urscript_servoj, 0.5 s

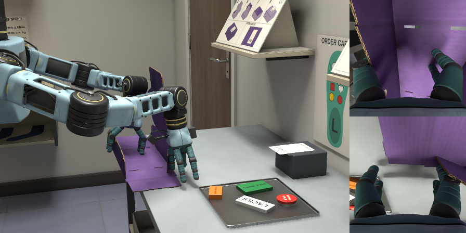R joints 68 41 -74 83 -114 86 130, 567 -233 830, 11 -5 -99, -1 100 -6, 112, tips 19 -66 131, 19 65 131, -19 66 131, -19 -66 131. L joints 66 22 -78 90 -102 97 67, 432 45 828, -20 0 -98, 98 2 -20, 94, tips 19 55 131, 19 -55 131, -19 -56 131, -19 56 131. Torso joints 658. Base. Camera 240 -1521 1326, 22 94 -24, 97 -24 -3
servoj([1.1802, 0.7137, -1.2918, 1.4524, -1.9838, 1.4942, 2.2670]) # right
rq_move(0) # right
set_thumb([0.019, -0.066, 0.131]) # right
set_index([0.019, 0.065, 0.131]) # right
set_middle([-0.019, 0.066, 0.131]) # right
set_ring([-0.019, -0.066, 0.131]) # right
servoj([1.1594, 0.3820, -1.3670, 1.5724, -1.7717, 1.6858, 1.1767]) # left
rq_move(41) # left
set_thumb([0.019, 0.055, 0.131]) # left
set_index([0.019, -0.055, 0.131]) # left
set_middle([-0.019, -0.056, 0.131]) # left
set_ring([-0.019, 0.056, 0.131]) # left
set_torso([0.658])
set_base([0.000, 0.000, 0.0000])

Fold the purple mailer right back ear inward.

servoj([1.1581, 0.7061, -1.3183, 1.6662, -1.9909, 1.5574, 2.4827]) # right
set_thumb([0.019, -0.065, 0.131]) # right
set_index([0.019, 0.067, 0.131]) # right
set_ring([-0.019, -0.065, 0.131]) # right
servoj([1.1518, 0.3766, -1.3743, 1.5543, -1.7788, 1.6757, 1.1654]) # left
rq_move(33) # left
set_thumb([0.019, 0.059, 0.131]) # left
set_index([0.019, -0.054, 0.132]) # left
set_middle([-0.019, -0.054, 0.132]) # left
set_ring([-0.019, 0.056, 0.132]) # left
set_torso([0.657])
set_base([0.000, 0.000, 0.0002])
